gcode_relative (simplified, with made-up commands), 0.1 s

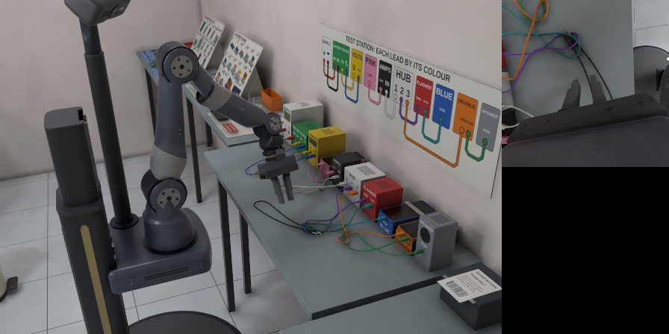R 407 -67 868, 8 -41 -91, -98 -19 -1, 22. Base. Camera -89 -1303 1638, 27 85 -45, 95 -32 -4

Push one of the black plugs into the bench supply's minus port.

G91 G1 X0.2 Y1.1 Z-5.0 A1.1 B0.3 C0.0 S25.1
